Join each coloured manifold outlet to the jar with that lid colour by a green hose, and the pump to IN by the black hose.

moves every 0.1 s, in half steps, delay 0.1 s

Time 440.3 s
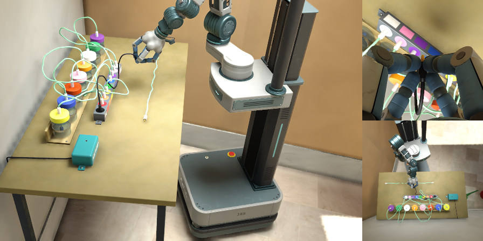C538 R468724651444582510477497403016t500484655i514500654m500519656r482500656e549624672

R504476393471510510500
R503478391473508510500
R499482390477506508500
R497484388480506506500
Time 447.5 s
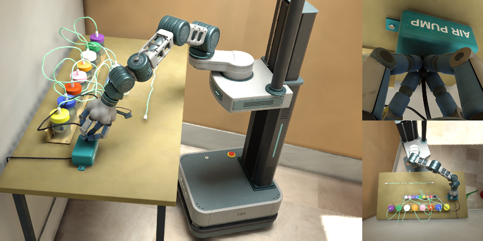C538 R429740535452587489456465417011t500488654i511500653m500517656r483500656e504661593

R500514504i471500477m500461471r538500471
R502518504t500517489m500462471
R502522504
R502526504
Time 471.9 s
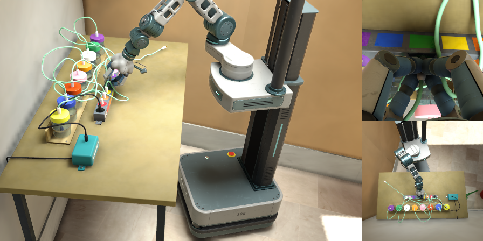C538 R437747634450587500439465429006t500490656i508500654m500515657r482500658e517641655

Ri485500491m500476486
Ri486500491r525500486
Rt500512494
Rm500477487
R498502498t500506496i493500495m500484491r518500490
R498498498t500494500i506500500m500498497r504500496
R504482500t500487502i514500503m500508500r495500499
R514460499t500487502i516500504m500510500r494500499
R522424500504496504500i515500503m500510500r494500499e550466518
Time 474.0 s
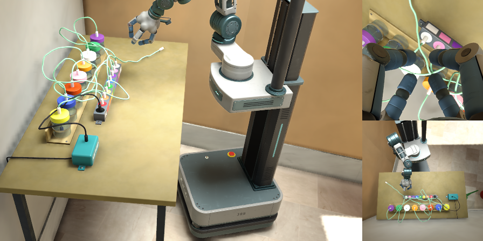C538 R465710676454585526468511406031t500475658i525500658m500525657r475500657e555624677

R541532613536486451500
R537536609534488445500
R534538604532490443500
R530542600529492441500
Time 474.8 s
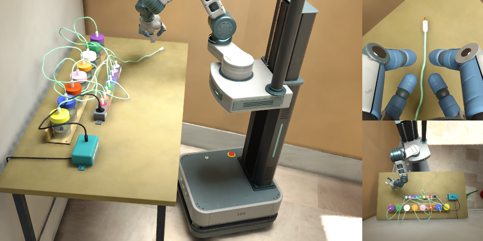C538 R481727720517579559514557419031t500475658i525500658m500525657r475500657e525633674

R523576588520500446500
R519570567515500461500
R515556543510500475500
R510532521
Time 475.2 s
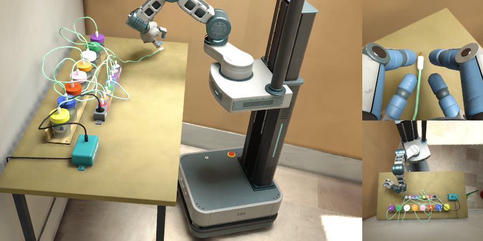C538 R487741737542562566534556425031t500475658i525500658m500525657r475500657e501651676

hold
R500502500502498500500
hold
hold
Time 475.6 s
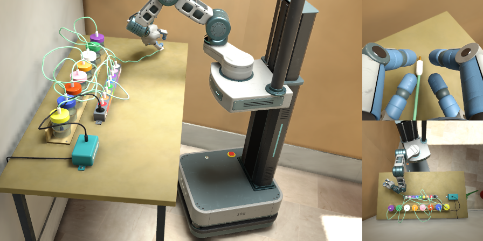C538 R488743738543560567536557426031t500475658i525500658m500525657r475500657e497656677

R501514510500504500500
R504530522500506500500
R506542530500506500500
R510544529500504500500
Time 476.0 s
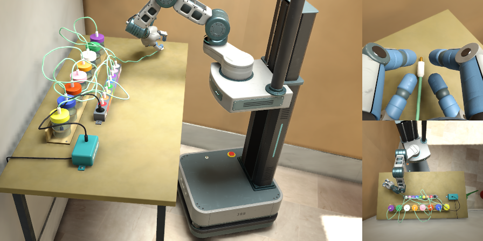C538 R488747741545560566535557425031t500475658i525500658m500525657r475500657e495658679

R510538519
R505530510
R502520504500500502500
R500512502
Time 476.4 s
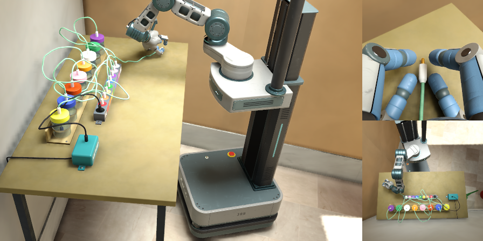C538 R490755745546560566534557425031t500475658i525500658m500525657r475500657e493664682

R500506500e502506502
Rr499500501e504508502
hold
R500504500m500503502
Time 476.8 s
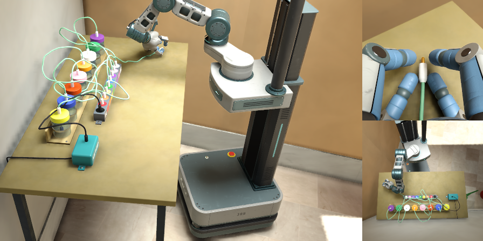C538 R490755745546560566533557425028t500475658i525500658m500522656r477500656e493665682

Rr497500502
Rm500504502
R500506500m500505502r496500502
R500508500
Rm500506502r495500502
hold
Rm500507503r494500502
hold
Rt500506500i493500500m500499502r501500502
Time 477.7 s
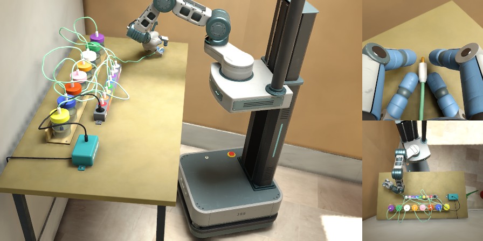C538 R490755745546560566533557425028t500475658i525500658m500522657r478500657e494665682

R500510500t500511500i489500500m500492501r503500501
R500512500t500506500i494500500m500496501r504500501
Rt500506499i494500499m500502500r498500500
Rt500502498i496500497m500496497r504500498
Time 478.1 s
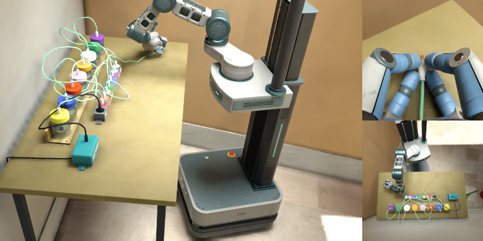C538 R490756745546560566533558425016t500484658i517500658m500518658r481500658e493666682

R500506502498500498500t500504497i492500495m500491495r508500496
R500498500t500504498i492500496m500490496r509500496
R502484500
R500466500i497500498
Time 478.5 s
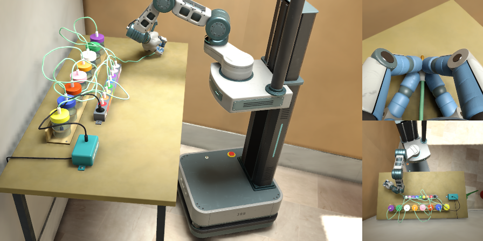C538 R490756745546560565533557424011t500488655i510500654m500518657r481500657e493666682

R494444496t500498501i502500501m500496498r504500499
R489434493
R491452493i502500501
Rt500502499i497500498m500491496r509500496
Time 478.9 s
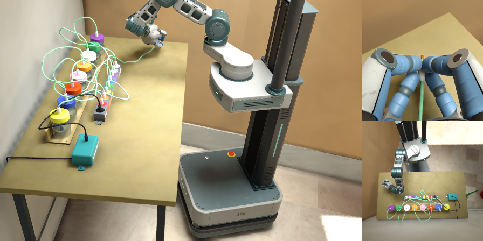C538 R489744744546560565533557424013t500486656i512500655m500518657r480500658e496659681

Rt500503498i495500498m500490496r510500495
Rm500491496
hold
Rt500498501i503500501m500497499r505500498
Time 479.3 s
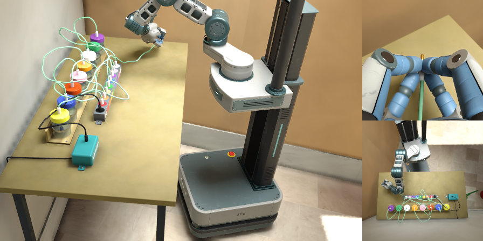C538 R488744744546560565533557424010t500488655i510500654m500516657r481500657e496658681

hold
R502510502r505500498
R506530504t500502499i497500498m500493496r509500496
R511548507t500503498i495500497m500491495r510500495
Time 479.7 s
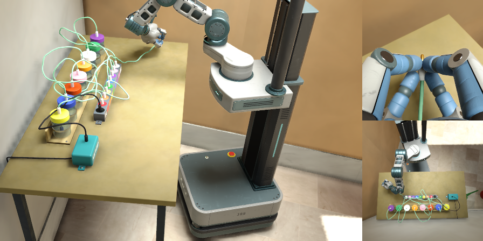C538 R489745744546560565533557425012t500486656i513500655m500517657r480500658e496658681

R508556505m500491496
R504546504e494532506
R502524500t500498501i502500501m500497499r505500498
R502506500
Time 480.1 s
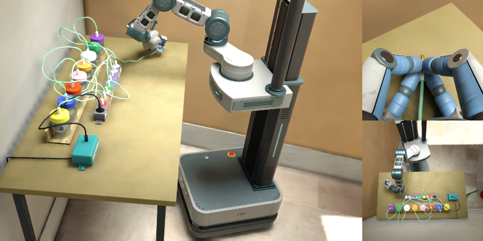C538 R490755745546560565533557425010t500488655i510500654m500516657r481500657e494664682

Rr505500498
Rt500502499i498500499m500493496r509500496
Rt500503499i496500498m500491496r510500495
Rt500502500i497500499m500493497r509500496
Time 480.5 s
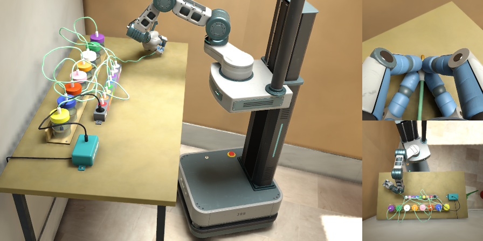C538 R490755745546560565533557424011t500487655i511500654m500516656r480500657e494665682

R500498500t500496501i504500501m500499499r504500498
Rt500490502i511500503m500505501r498500500
Rt500489502i513500503m500508501r495500500
R500502500m500507500r495500500
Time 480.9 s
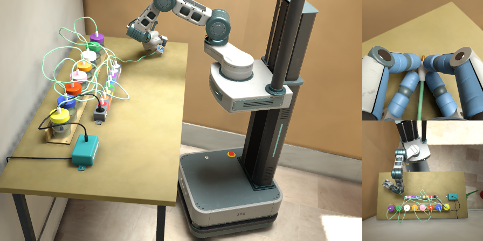C538 R490755745546560565533557424020t500481657i517500656m500520657r479500657e494665683

R500506500
R500508500m500502500
hold
hold
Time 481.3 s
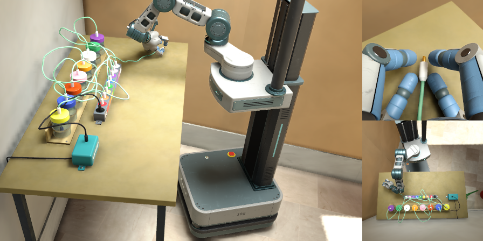C538 R490755745546560565533557425028t500476658i524500657m500523656r477500657e494665683

R500500502500506500500
R502498504500510500500m500503502r497500502
R504500504500508500500m500503502
R502506502
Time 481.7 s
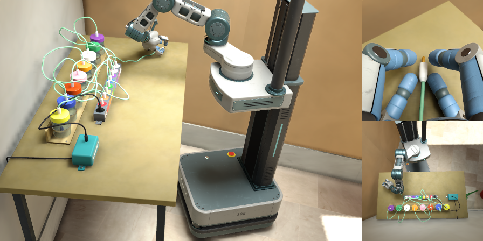C538 R491755745549560563530557423029t500476658i524500657m500524657r476500657e493666683

Rm500503501r498500501
Rr497500501
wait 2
R502508500t500511500i489500500m500491501r509500501
R502510500t500504498i495500498m500496498r504500498
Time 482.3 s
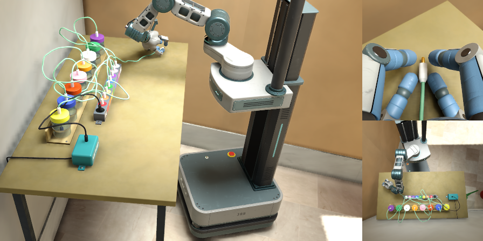C538 R491755745549560563529557423029t500476658i524500657m500523657r477500657e493666683

R502510502t500506497i490500496m500491496r509500496
R500506502t500503498i494500496r507500496
R500500502t500503499r507500497
R500494500
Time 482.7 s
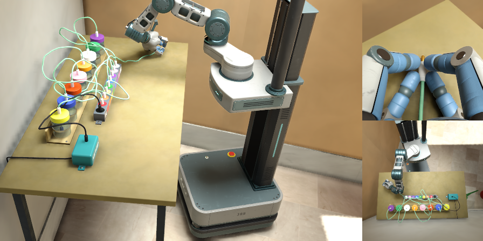C538 R491756745549560563529557423016t500484655i514500655m500518656r482500656e493667683

R500482500
R500466498
R494446496
R487436493
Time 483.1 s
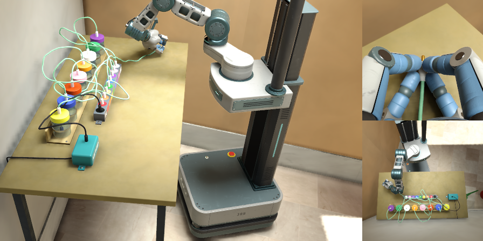C538 R491753745549560563529557423015t500485655i513500654m500518656r482500656e494664683

R490454495
hold
hold
hold
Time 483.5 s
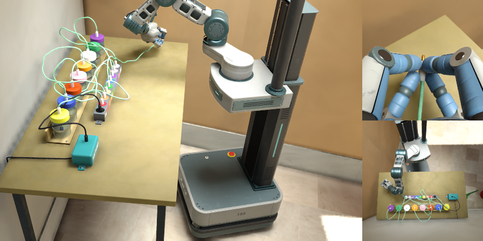C538 R489744744549560563529557423015t500485655i513500654m500518656r482500656e495659682

R500500498
hold
hold
hold
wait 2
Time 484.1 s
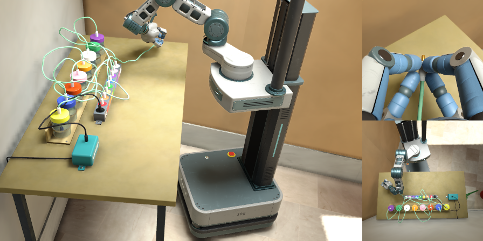C538 R489744744549560563529557423015t500485655i513500654m500518656r482500656e495659682

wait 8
R497490486
R492482473
R483472459500500502500
R478468456498500506500
R475468458495500516500e529464482
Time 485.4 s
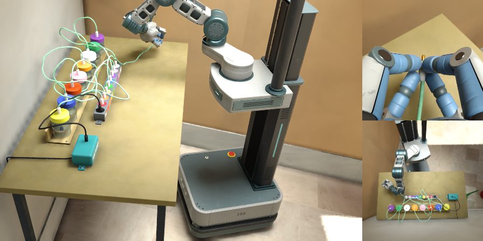C538 R487740740549560563529557423015t500485655i513500654m500518656r482500656e495657678

R473470462494500529500e550456492
R474472470493502535500
R474476474493502535500
R474478476493502535500
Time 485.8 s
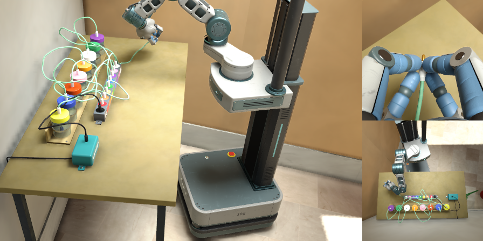C538 R481734732538570561519559421015t500485655i513500654m500518656r482500656e503648676

R476480478491502535500
R474482480491502535500
R475482482491502533500
R475484482489504533500
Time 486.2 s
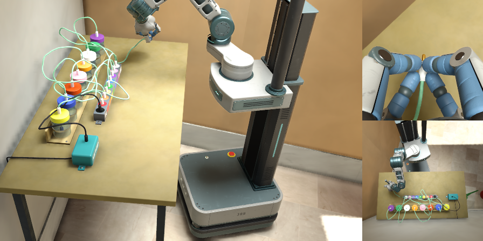C538 R476731727520580557503557418015t500485655i513500654m500518656r482500656e515640677

R475484484489504533500
R477484486489504533500t500501500i498500500m500494498r506500498
R475484484489504535500
R473486484489504533500t500499503i503500504m500503504r497500504
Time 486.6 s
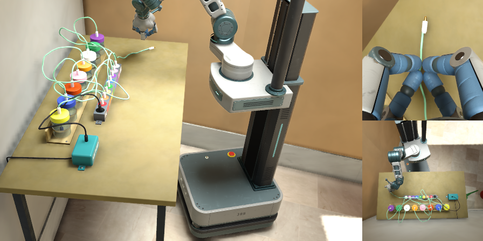C538 R470727723501586551488550414009t500485655i512500654m500513654r488500654e525634679

R473486486489506533500t500500503i503500504m500502504r498500504
R473488486487506533500t500501502i501500503m500500503
R473486486485506533500t500503499i497500499m500497499r503500499
R471486486484506531500t500501500i499500500m500499500r501500500e537498515
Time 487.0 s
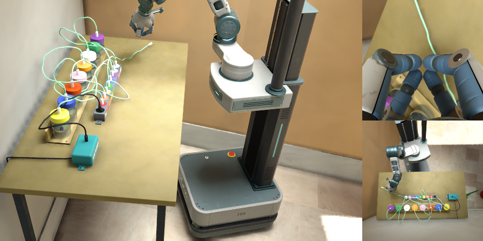C538 R463725720482588544473539412011t500485658i515500657m500515658r486500657e534631682

R469488486484506529500
R469490486484508529500
R465490485484508531500r499500500
R463492487482508529500
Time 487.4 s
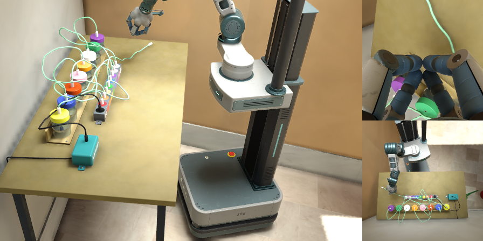C538 R457722717465586536462522410009t500486658i514500657m500514658r487500657e540631684

R463490487480510530500
R459490487480510528500
R457492487480510526500
R453494488478512524500
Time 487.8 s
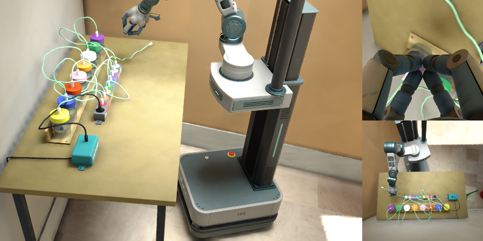C538 R448720714449581528453502412009t500486658i514500657m500514658r486500657e542631686

R449496486476512522500
R442496482476512522500
R438496481475514520500
R432494477475516516500
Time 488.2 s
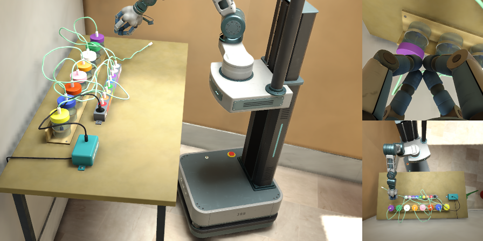C538 R437719711439576520447479418009t500486658i514500657m500514658r486500657e538633687

R428494472475516510500
R425496468476516506500
R427496466478516504500e447526490
R437504467482512501500
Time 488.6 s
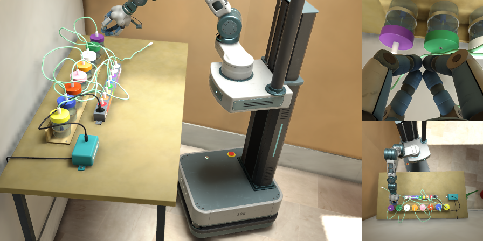C538 R422718705435574515440461430009t500486658i514500657m500514658r486500657e528636687

R452516472488508501500
R471526484494506500500
R490530495
R500520500
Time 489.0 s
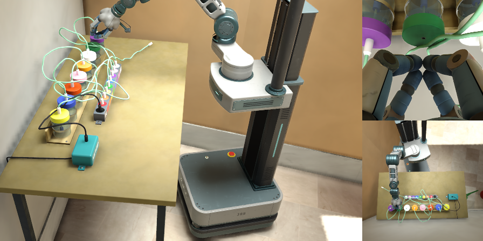C538 R411721700435575512436454439009t500486658i514500657m500514658r486500657e519641685

R502508500
hold
hold
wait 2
R519482511504496500500t500494500i506500500m500506500r495500500
